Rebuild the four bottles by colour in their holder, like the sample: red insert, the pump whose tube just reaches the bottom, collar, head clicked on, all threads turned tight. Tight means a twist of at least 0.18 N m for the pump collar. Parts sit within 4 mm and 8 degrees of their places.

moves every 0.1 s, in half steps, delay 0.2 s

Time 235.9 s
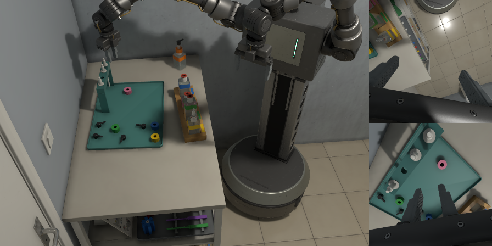C544 R398763630501600500557499582029e460687651 L554722543500600500585500447110e622643567

R467528509
R487522505
hold
R500500498
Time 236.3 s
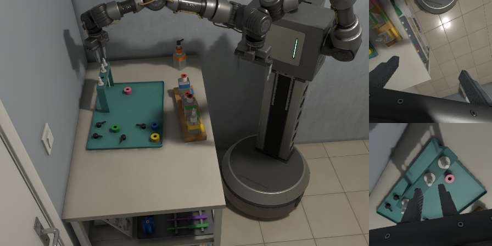C544 R389767633500600500556500583029e457696645 L553722543500600500585500447110e622643567

hold
R500504498
R500518498
R500536498502500500500
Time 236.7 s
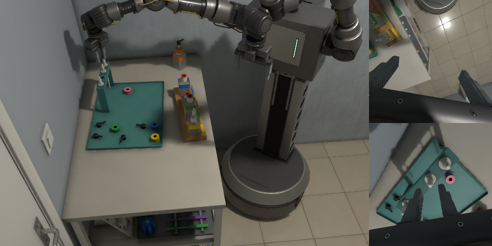C544 R389767633500600500556500583029e457696645 L554722543500600500585500447110e622643567

R500544498
R500544498
R502542498
R502536500
